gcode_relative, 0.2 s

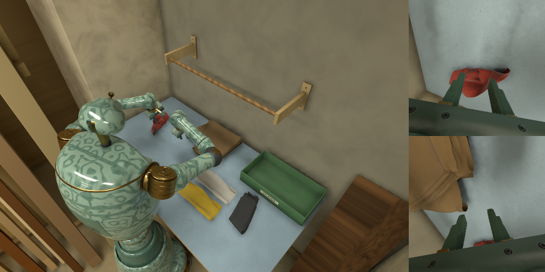R 534 -26 131, 34 14 -93, -91 30 -29, 39. L 588 187 143, 37 5 -93, -86 40 -32, 42. Base. Camera -330 -640 1158, 62 34 -70, 46 -89 -2

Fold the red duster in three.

T1 G91 G1 X-3.4 Y25.0 Z-2.5 A4.6 B0.2 C-4.3 S38.6
T2 G91 G1 X14.5 Y12.7 Z2.0 A3.8 B-0.3 C-6.9 S44.7
